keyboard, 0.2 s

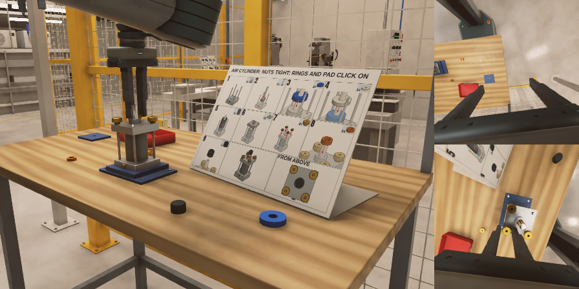R -212 152 952, 0 100 0, -57 -1 -82, 31. L -638 -157 1349, 0 100 0, -79 0 62, 128. Base. Camera 1140, 0 24 97, 100 1 0

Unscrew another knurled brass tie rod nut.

R> f1
